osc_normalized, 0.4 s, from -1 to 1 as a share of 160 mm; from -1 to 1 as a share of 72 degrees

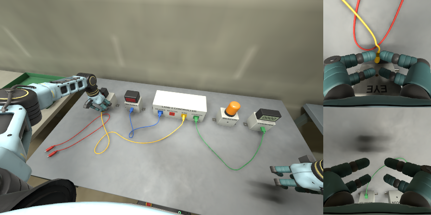R 285 -387 141, 0 0 -100, 0 100 0, 24, tips 19 -20 109, 19 20 109, -19 20 109, -19 -20 109. L 523 470 36, -4 0 -100, 4 100 0, 5, tips 19 11 108, 19 -10 107, -19 -10 106, -19 11 106. Base. Head 12 50. Camera 130 15 636, 62 13 -77, 20 -98 0

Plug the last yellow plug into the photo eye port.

[-0.007, -0.001, 0.002, 0.000, 0.000, 0.000, 0.58, 0.000, 0.000, 0.000, 0.000, 0.000, 0.000, 0.000, 0.000, 0.000, 0.000, 0.000, 0.000, -0.036, -0.007, 0.028, 0.001, -0.002, 0.007, 0.58, 0.000, 0.008, 0.001, 0.000, -0.004, 0.002, 0.000, 0.000, 0.000, 0.000, 0.007, 0.002, 0.002, 0.000, 0.000, 0.000, 0.000]
